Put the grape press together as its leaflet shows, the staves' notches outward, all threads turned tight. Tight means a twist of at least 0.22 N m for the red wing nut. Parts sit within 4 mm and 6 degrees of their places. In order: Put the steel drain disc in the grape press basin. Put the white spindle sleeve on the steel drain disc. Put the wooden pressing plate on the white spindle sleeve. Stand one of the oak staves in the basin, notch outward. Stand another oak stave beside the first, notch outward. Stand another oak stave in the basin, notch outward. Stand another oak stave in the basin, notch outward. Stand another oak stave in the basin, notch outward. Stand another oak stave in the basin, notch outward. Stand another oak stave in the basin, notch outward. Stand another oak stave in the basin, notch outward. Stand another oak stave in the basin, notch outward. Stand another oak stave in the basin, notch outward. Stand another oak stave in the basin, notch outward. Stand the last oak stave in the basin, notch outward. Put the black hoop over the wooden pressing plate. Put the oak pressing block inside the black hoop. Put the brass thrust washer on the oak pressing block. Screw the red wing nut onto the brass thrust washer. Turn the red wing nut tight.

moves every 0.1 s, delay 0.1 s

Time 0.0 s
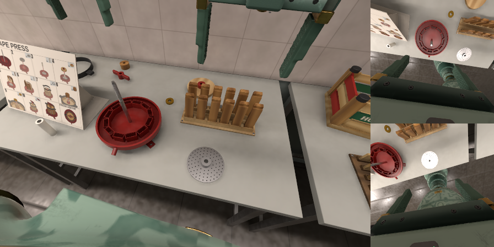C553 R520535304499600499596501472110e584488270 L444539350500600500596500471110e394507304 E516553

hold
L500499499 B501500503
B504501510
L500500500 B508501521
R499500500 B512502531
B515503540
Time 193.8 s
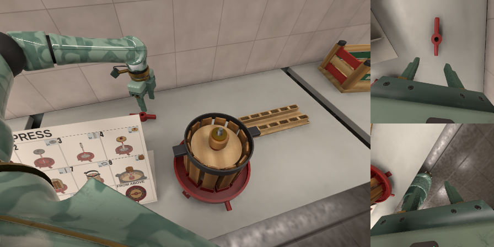C552 R608583269500600500590500456059e631520200 L461620367503600499527500596062e406541324 E525552

L483522507501490502500
L491511503501495501500
L496505501500497500500
L499501500500499500500
L500500500
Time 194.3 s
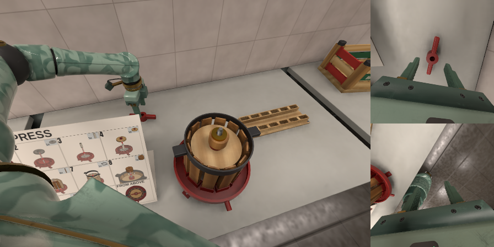C552 R608583269500600500590500456059e631520200 L452631370500600500509500600062e405546324 E525552

hold
hold
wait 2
L500507500
L500516500
L500521499501499500500
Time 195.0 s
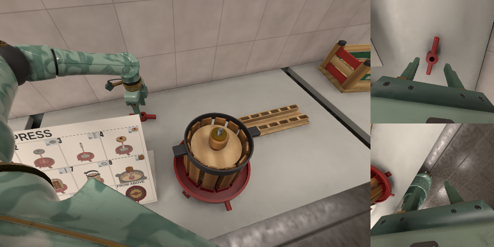C552 R608583269500600500590500456059e631520200 L452633370500600500509500600062e406546324 E525552

L500521499
L499517499
L500511500
L500505500
hold
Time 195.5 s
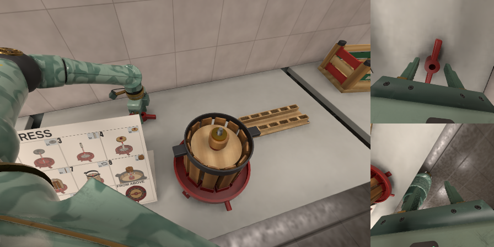C552 R608583269500600500590500456059e631520200 L452642370500600500508500600062e408551324 E525552

hold
L500500500500500500460
L500500500500500500460
L500500500500500500460
L500499500500500500490
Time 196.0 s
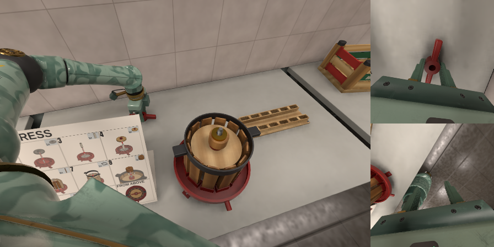C552 R608583269500600500590500456059e631520200 L452643370500600501508499600035e409551324 E525552

L500499499500500500490
L500499499500500500490
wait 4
L500491500
L502481499500502500500
L509469496500510500500
L518459492500520501500e498481502
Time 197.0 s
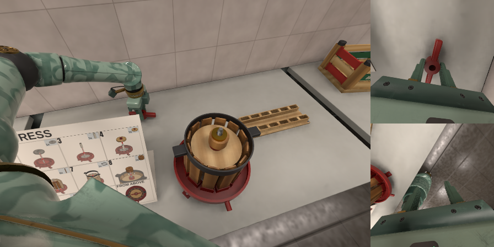C552 R608583269500600500590500456059e631520199 L452638370500600501511499599036e407549324 E525552

L527451488500529500500e501479504
L533448486500535500500
L536447485500537500500
L536447485499537500500
L536446485499538500500
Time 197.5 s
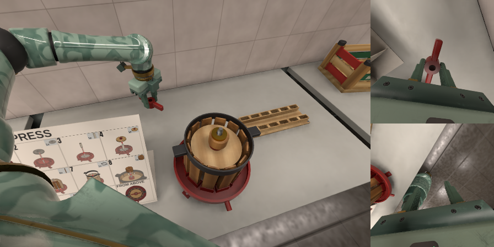C552 R608583269500600500590500456059e631520200 L468612363500600501563499577036e408539325 E525552

L536447485500538500500
L537447484500538500500
L537449481500539500500
L538455475500540500500
L540461468500542500500
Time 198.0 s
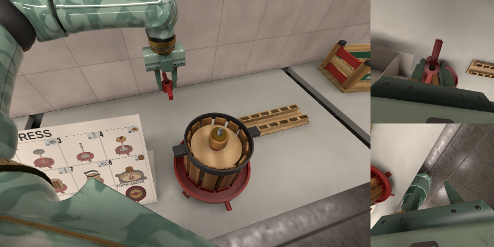C552 R608583269500600500590500456059e631520200 L487585355501600501598499518036e417529330 E525552

L540471460499542500500
L539481454499541501500
L537490449500539500500
L536496447500538500500
L533499448499535500500
